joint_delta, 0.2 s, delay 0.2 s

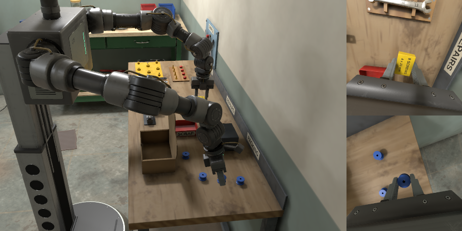R joints 91 29 -122 69 -49 0 -45, 671 -320 949, 26 0 -97, 0 -100 0, 31. L joints 90 18 -124 57 -61 18 45, 644 272 951, -1 0 -100, 100 2 -1, 39. Torso joints 862. Base. Camera 485 -1197 1742, 1 86 -52, 100 0 1

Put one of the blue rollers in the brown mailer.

R522574524731458378624494 L500501500502500499501497 B500500500
